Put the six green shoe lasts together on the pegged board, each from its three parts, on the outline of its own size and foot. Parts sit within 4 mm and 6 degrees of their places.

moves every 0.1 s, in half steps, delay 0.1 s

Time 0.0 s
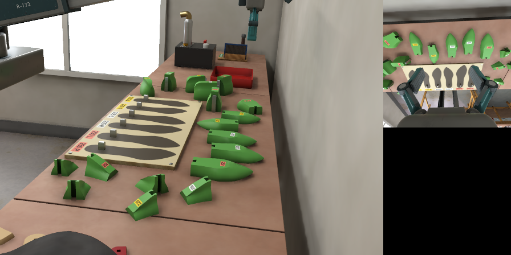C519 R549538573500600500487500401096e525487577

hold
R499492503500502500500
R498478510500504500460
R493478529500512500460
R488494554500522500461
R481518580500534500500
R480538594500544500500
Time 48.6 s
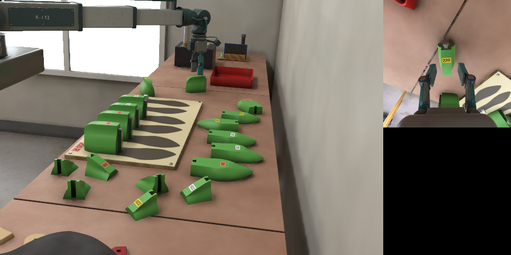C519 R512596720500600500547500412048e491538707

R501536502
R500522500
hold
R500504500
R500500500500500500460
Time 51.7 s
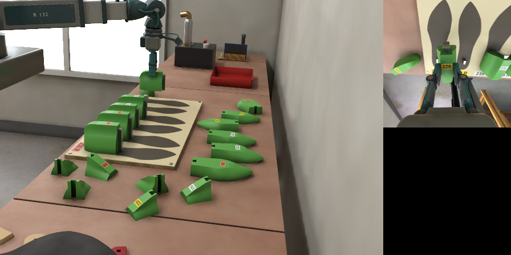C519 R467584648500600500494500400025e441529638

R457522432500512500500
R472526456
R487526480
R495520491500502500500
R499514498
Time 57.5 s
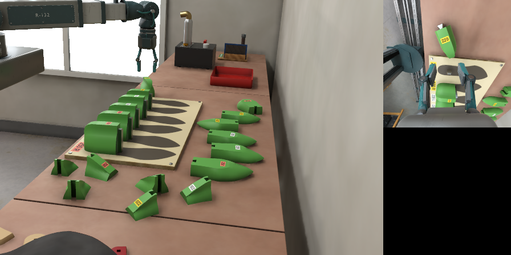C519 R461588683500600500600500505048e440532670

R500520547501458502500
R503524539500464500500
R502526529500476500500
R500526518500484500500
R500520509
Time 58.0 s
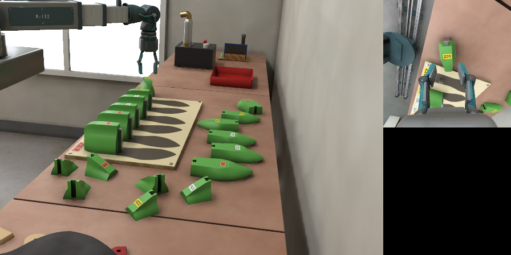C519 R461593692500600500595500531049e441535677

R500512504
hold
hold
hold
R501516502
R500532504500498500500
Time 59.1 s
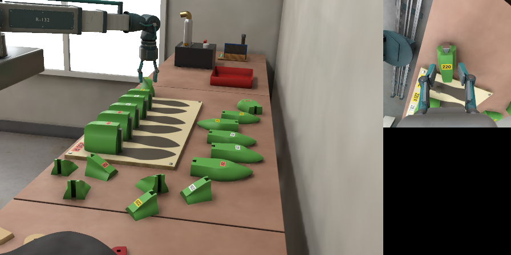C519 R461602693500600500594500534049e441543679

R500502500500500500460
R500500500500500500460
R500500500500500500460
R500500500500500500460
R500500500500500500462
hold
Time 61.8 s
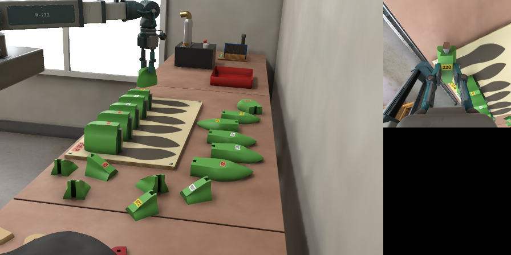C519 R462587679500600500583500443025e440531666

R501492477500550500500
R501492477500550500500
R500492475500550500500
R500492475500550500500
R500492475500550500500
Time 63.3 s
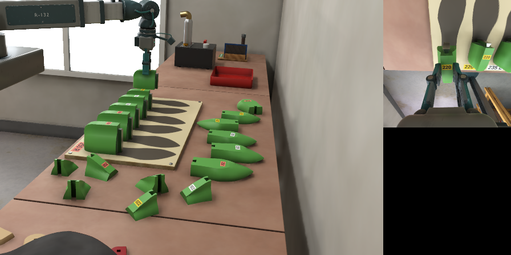C519 R463586663500600500492500400025e440530653

R501520497
R500514500499502498500
hold
hold
R500500500
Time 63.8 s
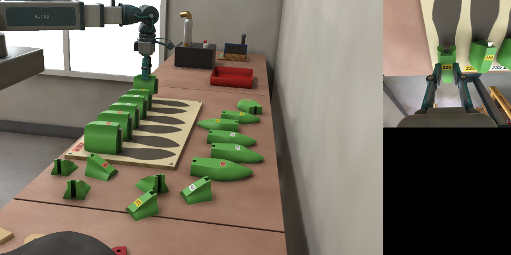C519 R463590662500600500487500401025e440534652

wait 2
R500506500
R503514501
R503518501
R503520501
R500524500
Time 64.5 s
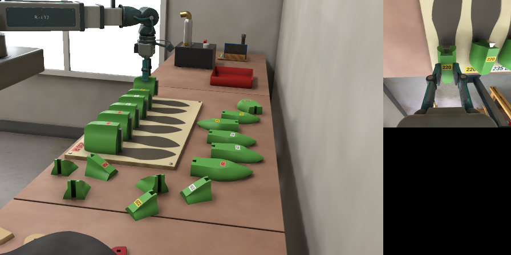C519 R463592662500600500487500401025e440536652

R500526500
R500528500500498500500
R500526500
hold
hold
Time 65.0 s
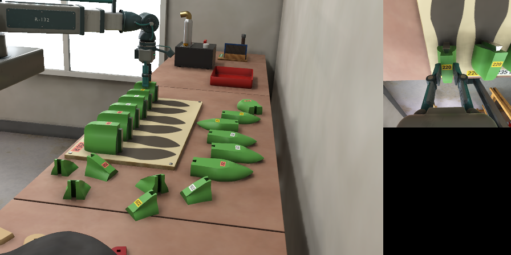C519 R463599662500600500488500401025e440541652

R500502500
hold
hold
R500504500501500502520
hold
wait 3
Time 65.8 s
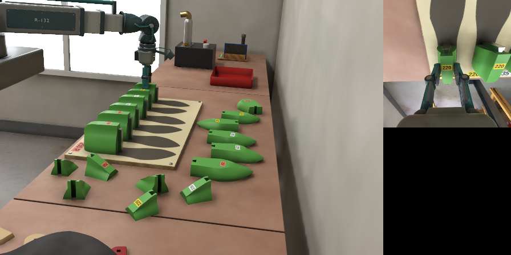C519 R463599662500600500488500401035e441541652

hold
R500490500
R500472500
R505454497500500500540
R518444491500498500540
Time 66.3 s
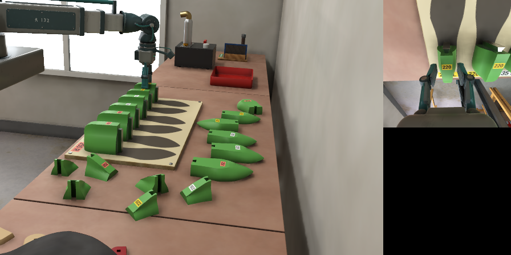C519 R463598662500600500488500401046e441540652

R542450482500498500540
R573464468500496500536
R601482455500496500500
R618496449500494500500
R623506446499494498500
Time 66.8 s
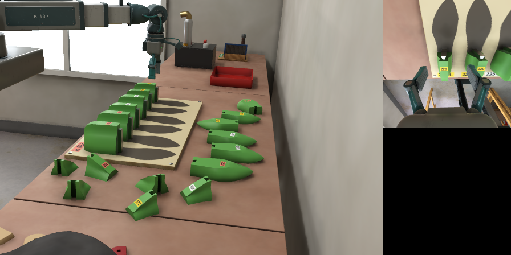C519 R473589658500600500490500401089e450532649

R623512446499494498500
R623514446499494498500
R623516446500494500500
R623518446500494500500
R623520446500492500500
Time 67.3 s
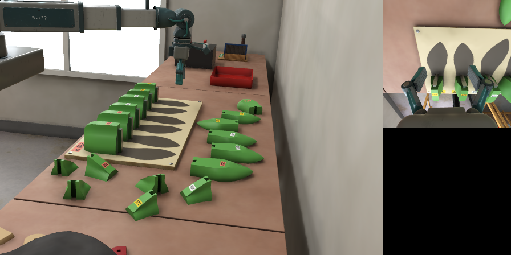C519 R499591647500600500494500400089e475534640

R623520446499492498500
R623520446499492498500
R623522446499494498500
R623526446500494500500
R621530447500494500500
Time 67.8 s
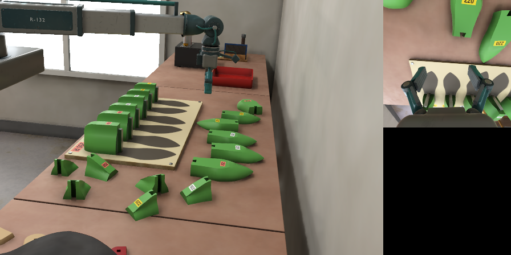C519 R527596634500600500500500400089e505539629

R618534449
R604538454499496498500
R584544462499496498500
R557544474
R531538486
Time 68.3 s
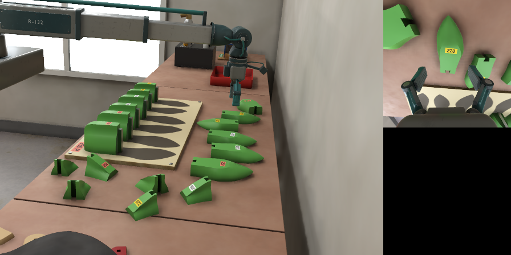C519 R549603624500600500503500400089e525546622

R513528495
hold
R500508500
hold
hold
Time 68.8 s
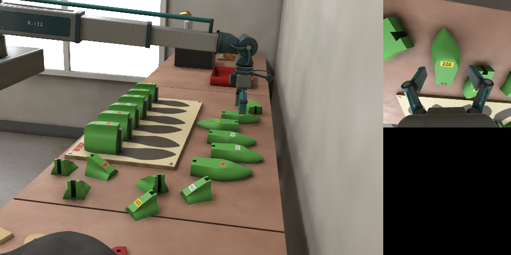C519 R552608623500600500503500400089e527549621

hold
R501512502
R499526503
R499536503
R501538502
R500532500
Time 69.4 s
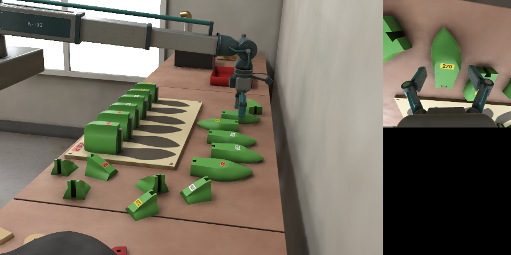C519 R552611624500600500503500400089e527552621

R500526500
hold
R500506500
hold
R500500500500500500460
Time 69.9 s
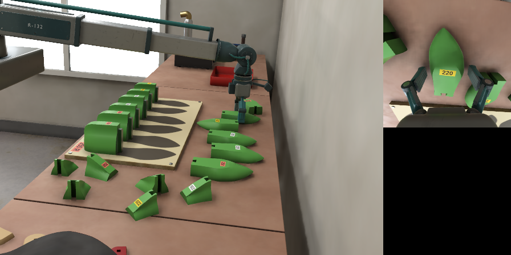C519 R552616624500600500503500400089e527556621

R500500500500500500460
R500500500500500500460
R500500500500500500460
R500500500500500500460
R500500500500500500490
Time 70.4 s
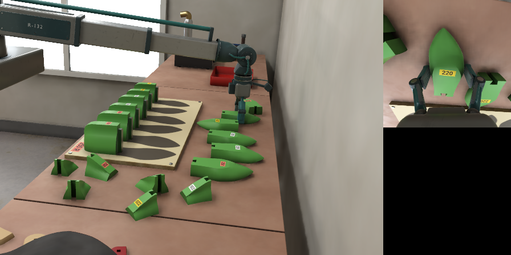C519 R552616624500600500503500400072e527556622

R498490501500500500490
R494470501500500500490
R475448504
R443432508
R409428512
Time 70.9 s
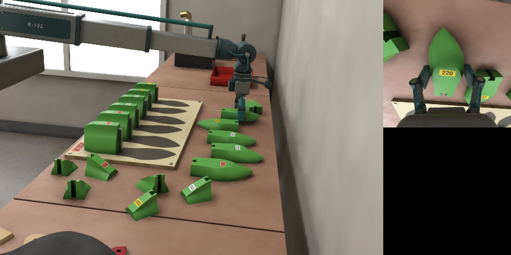C519 R551612624500600500503500400072e526553622

R386430515
R373438518
R369446518
R365450520
R363454519
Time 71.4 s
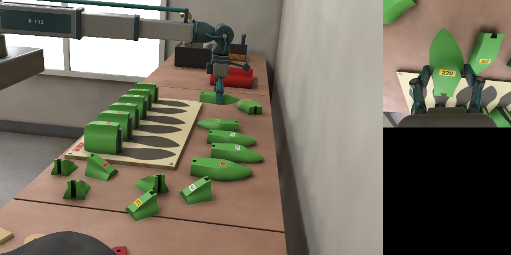C519 R526598627501600500503500400072e498539625

R364458520501498502500
R363462519
R367472519
R375482517
R398496513
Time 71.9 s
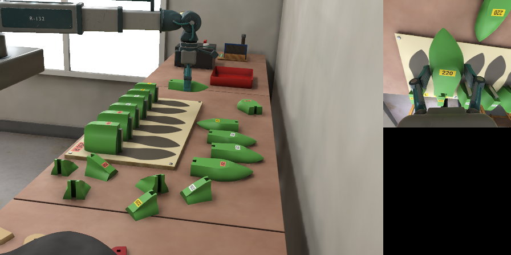C519 R500590631500600500504500400072e475534627

R428512509
R458522506
R480522504
R494516501
R498510501
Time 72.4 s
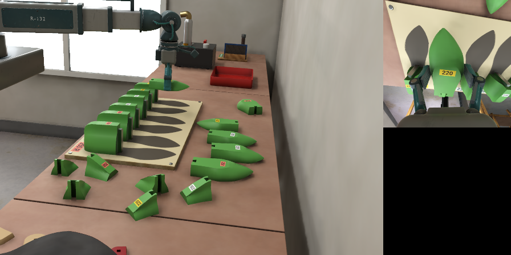C519 R485593633500600500504500400072e460536628

hold
R500502500
hold
hold
R498508501
R498516501
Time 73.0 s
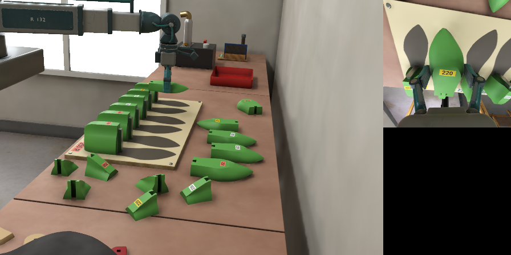C519 R485594633500600500504500400072e460537628

R496522502
R498522501
R500520500
R500518500
R500520500
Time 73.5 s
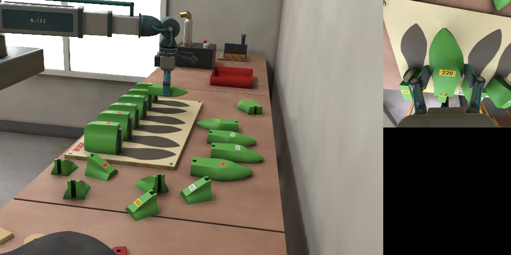C519 R484598633500600500504500400072e460540629

R500520500
R500522500
R500522500
R500516500
hold
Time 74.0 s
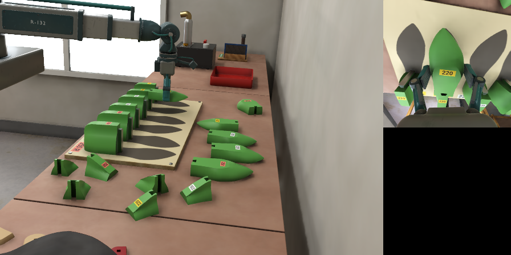C519 R485602633500600500504500400072e460544628

R500502500
hold
hold
R500514500
R500530500
R500544500
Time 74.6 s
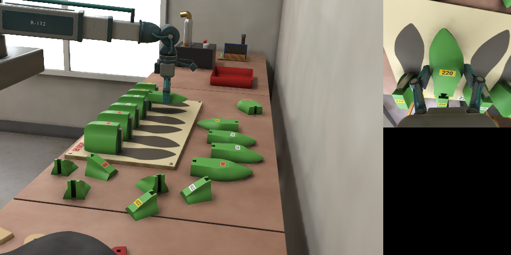C519 R485604633500600500504500400072e460545629

R500548500
R500542500
R500530500
R500516500
R500508500500500500510
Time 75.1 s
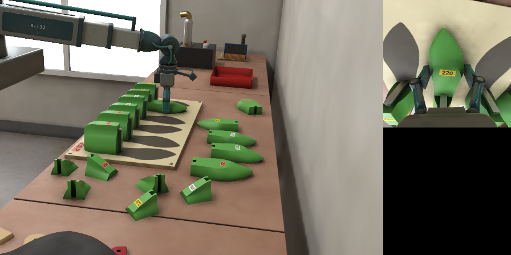C519 R485613633500600500504500400072e460553629

R500506500500500500509
hold
hold
R498496501
R500480500
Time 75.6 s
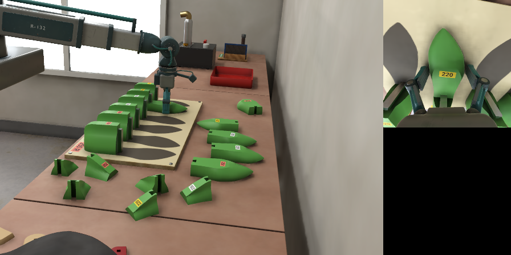C519 R485614633500600500504500400081e460554629

R500462500
R503442494
R510434485500500500512
R531440461
R552454436500502500500
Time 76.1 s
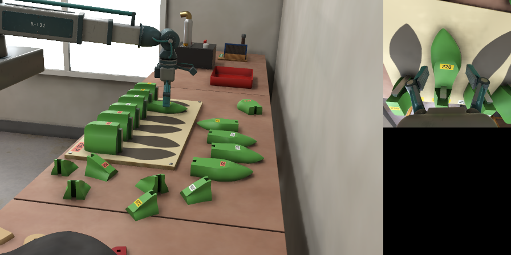C519 R486605632500600500504500400082e462545627

R572470414
R581482400
R585490396500502500500
R586496393
R586500393
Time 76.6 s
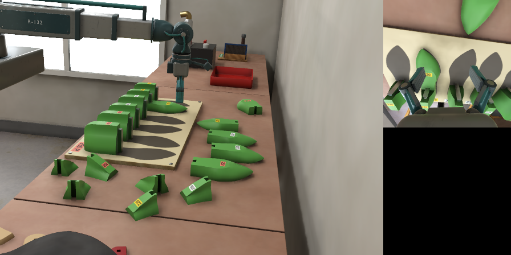C519 R500599614500600501503501400093e478541610

R586502393497502499500
R587504395497504499500
R587506395
R587508395
R586510393500502500500
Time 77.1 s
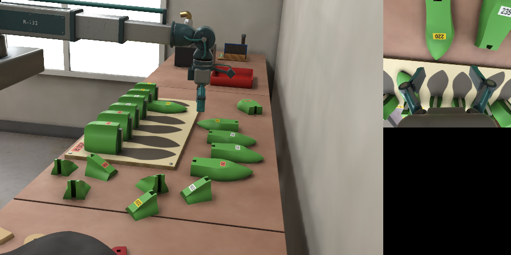C519 R517600594500600500501500400093e492542595

R585514396500502500500
R581520400
R570526415499502498500
R555530432
R537530455
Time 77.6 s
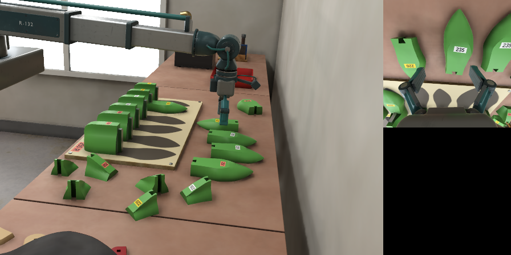C519 R534603573500600500500500400093e510545577

R521528475
R510520488
R502512495
hold
R500502500
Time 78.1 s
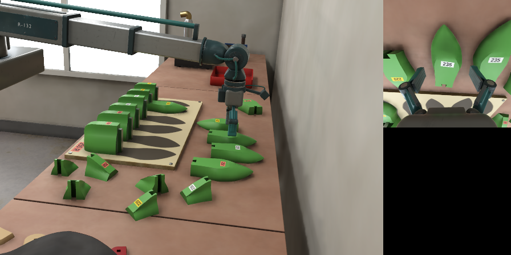C519 R539608566500600500500500400093e514549571

hold
hold
R501512502
R501524502
R501536502
R500540500
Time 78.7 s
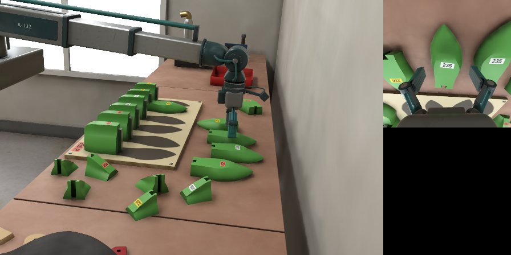C519 R539611567500600500500500400093e514552571

R500534500
R500526500
R500514500
hold
hold
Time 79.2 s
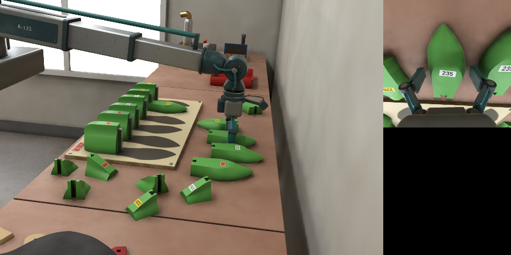C519 R539616567500600500500500400093e515556571

R500500500500500500460
R500500500500500500460
R500500500500500500460
R500500500500500500460
R500500500500500500460
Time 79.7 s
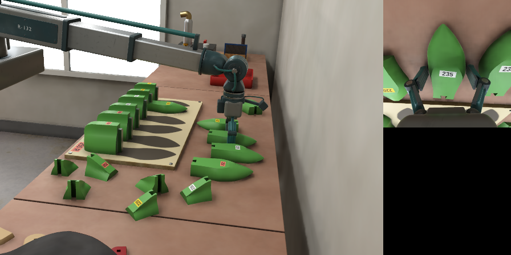C519 R539616567500600500500500400077e514557571

R500500500500500500490
R500498500500500500490
R498482501500500500490
R492462502
R468440508
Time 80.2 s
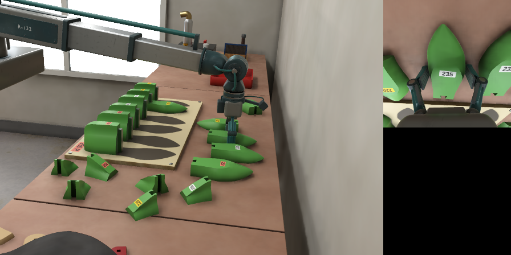C519 R539616567500600500500500400077e514556571

R438428515
R410428523500498500500
R394430527
R384438528501496502500
R382444529
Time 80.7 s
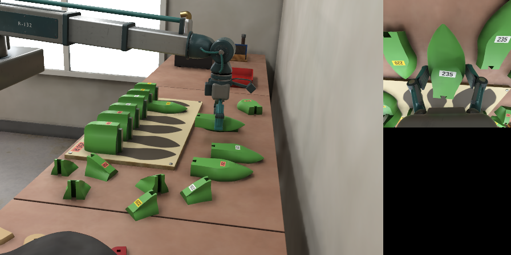C519 R526603570500600500500500400077e502544575

R380448530
R378452531500498500500
R376456532500498500500
R376462530500496500500
R386474529
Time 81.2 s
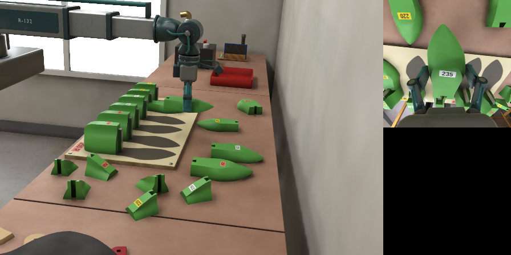C519 R501592576500600500502500400077e477535580

R402486525
R426504519
R452516512
R476522506
R490520503
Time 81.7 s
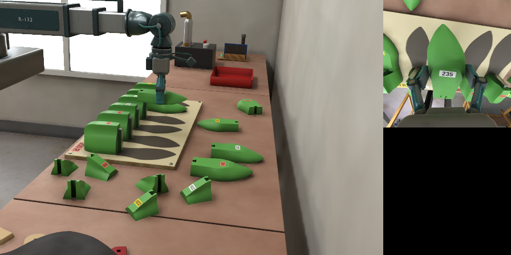C519 R482590581500600500503500400077e457533585

R498512501
R500506500
R500502500
hold
hold
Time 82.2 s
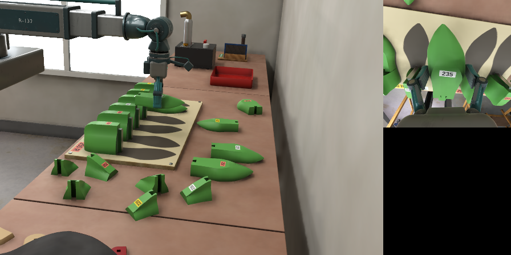C519 R481593581500600500503500400077e456536585

hold
R497508499
R497518499
R497522499
R497522499
R500518500
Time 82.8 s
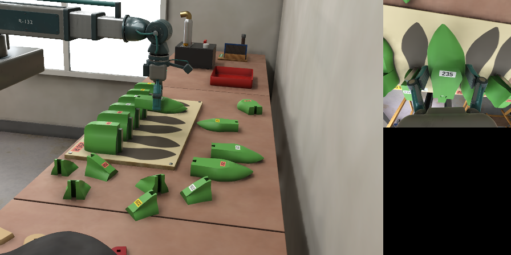C519 R481595581500600500503500400077e456538585

R500518500
R500518500
R500520500
R500522500
R500522500
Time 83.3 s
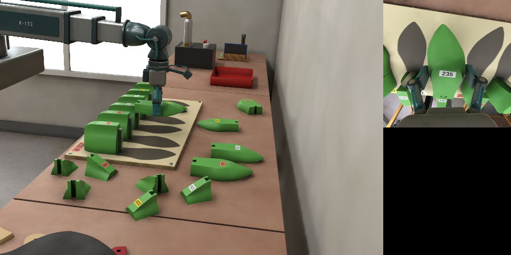C519 R480600581500600500503500400077e456541585

R500516500
hold
hold
hold
R500516500500498500500
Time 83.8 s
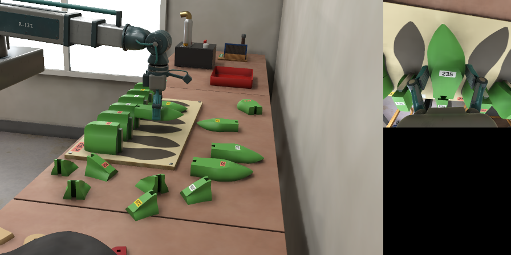C519 R481603581500600500503500400077e456544585

R500532500
R500550500
R501552502500498500500
R498546501
R500532500
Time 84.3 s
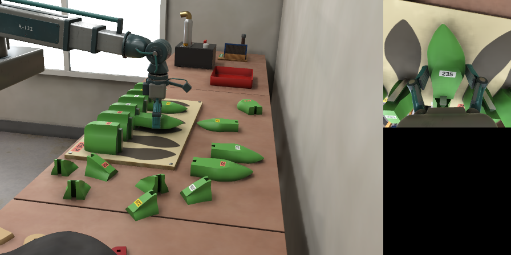C519 R481611581500600500505500400077e456550585

R500518500
R500508500500500500510
R500504500500500500508
hold
hold
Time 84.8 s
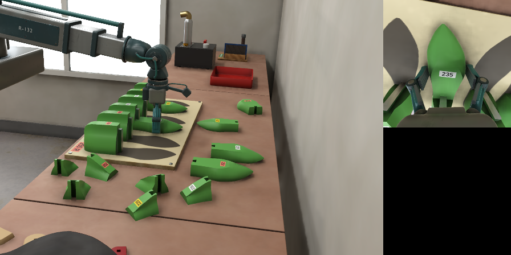C519 R480614581500600500505500400083e456553585

R500496500
R500482500
R500462500
R505442497
R513432491500502500508
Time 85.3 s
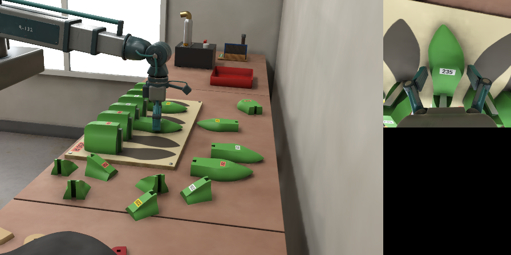C519 R480610581500600500505500400085e456551585

R539438475500504500500
R564452455500508500500
R590470439500510500500
R605484428500514500500
R609492424500514500500
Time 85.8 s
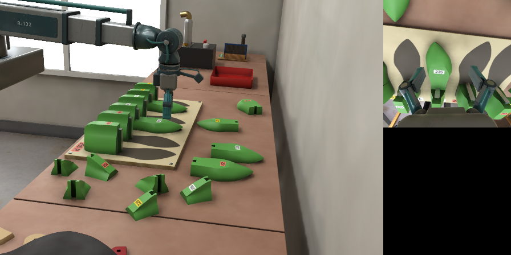C519 R494600572500600500500500400093e469541577

R611496423500516500500
R610500421498516501500
R611504423498516501500
R611508423500516500500
R611512423500516500500
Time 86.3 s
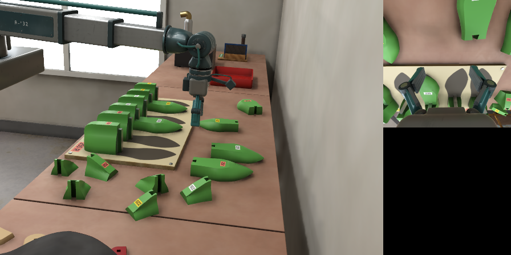C519 R517600556499600500488500401093e493542563

R608516427500516500500
R603522429499514498500
R588528440499510498500
R569530452499508498500
R547530468
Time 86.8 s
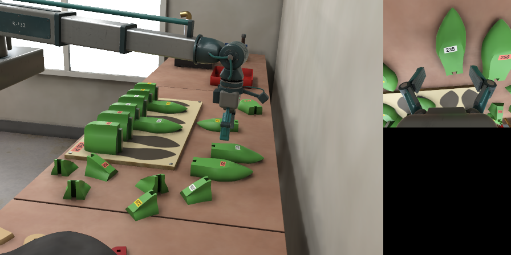C519 R536604543500600500479500402093e510545551

R526528481
R511520492500502500500
R503512496
hold
hold
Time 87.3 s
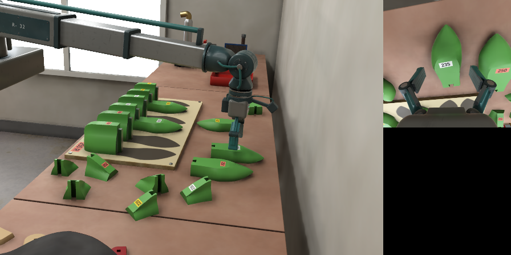C519 R540608540500600500477500403093e517549547

hold
R501512502
R501526502
R501538502
R500540500
R500534500
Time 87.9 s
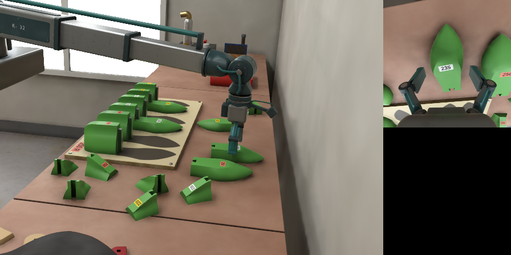C519 R540612540500600500477500403093e517552547

R500526500
hold
R500506500
hold
R500500500500500500460
R500500500500500500460
